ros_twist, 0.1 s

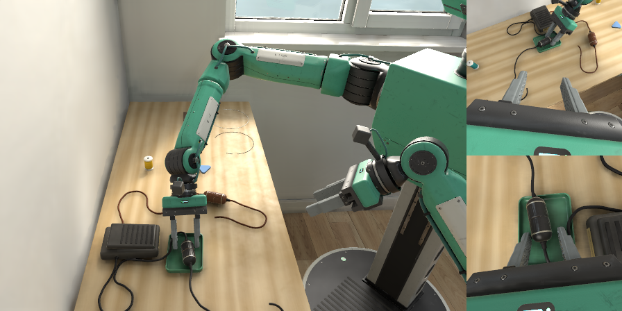R 653 -314 20, 35 53 -77, 84 -54 1, 44. L 517 -55 268, 41 -62 -67, -90 -40 -19, 56. Camera 1026 231 756, -57 -59 -57, -75 66 5

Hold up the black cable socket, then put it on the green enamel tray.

right_twist: {linear: {x: 0.000, y: 0.000, z: 0.000}, angular: {x: 0.00, y: 0.00, z: 0.00}}
right_gripper: {position: 0.043}
left_twist: {linear: {x: 0.000, y: 0.000, z: 0.000}, angular: {x: 0.00, y: 0.00, z: 0.00}}
left_gripper: {position: 0.056}
